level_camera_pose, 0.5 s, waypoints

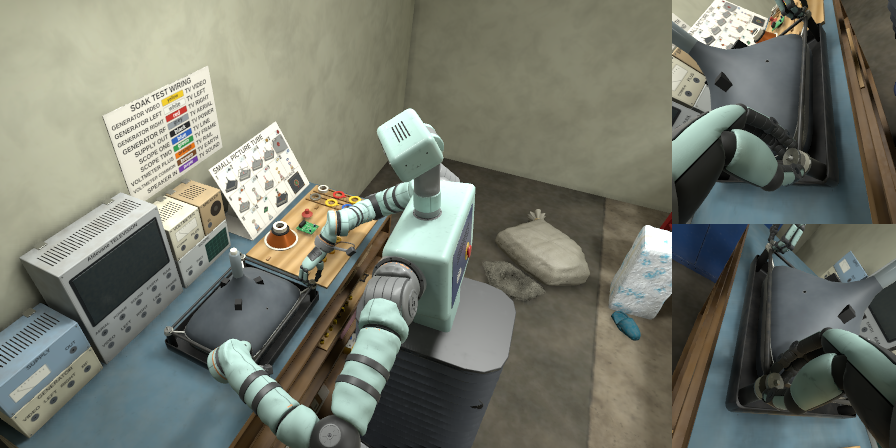R -68 995 946, -1 100 -1, -84 -1 -54, 15, tips 13 25 105, 20 53 105, 6 51 105. L -220 997 646, 1 100 0, 14 0 -99, 15, tips 13 -26 104, 20 -53 105, 6 -54 105. Base. Camera 1868, 0 63 78, 100 0 0
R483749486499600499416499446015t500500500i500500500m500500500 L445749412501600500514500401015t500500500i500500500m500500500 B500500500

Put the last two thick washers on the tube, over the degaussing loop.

R483750486499600499416499446000t500505499i499497499m500496498 L445750411501600501514500401001t501494499i500504499m500502499
